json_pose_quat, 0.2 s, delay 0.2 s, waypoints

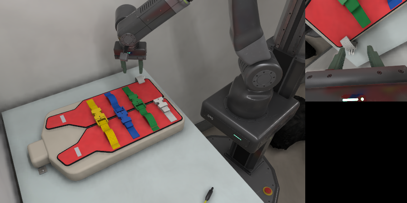R 323 -356 112, -11 -8 -99, 72 -70 -2, 50. Camera 798 310 746, -47 -54 -70, -76 65 1
{"arm": {"position": [0.323, -0.356, 0.112], "rotation": [0.016, 0.919, 0.389, -0.065], "gripper": 0.050}}

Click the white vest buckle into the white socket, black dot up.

{"arm": {"position": [0.260, -0.388, 0.066], "rotation": [0.023, 0.956, 0.277, -0.096]}}
